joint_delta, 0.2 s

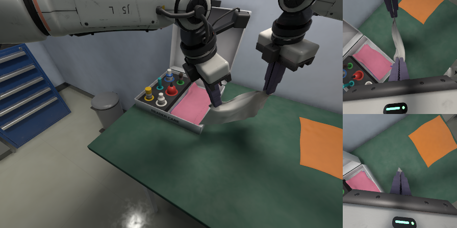R joints 110 50 -100 91 88 -102 -65, 513 -352 192, 8 -26 -96, -97 -24 -1, 3. L joints 110 0 -99 77 -67 61 -3, 470 -166 193, 10 -41 -91, -97 -23 0, 2. Torso joints 312. Base. Head -5 46. Camera 150 -7 482, 69 -6 -72, -9 -100 0

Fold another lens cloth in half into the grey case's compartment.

R488479506466482526430501 L515485483499486485580501 B500500500 E501500
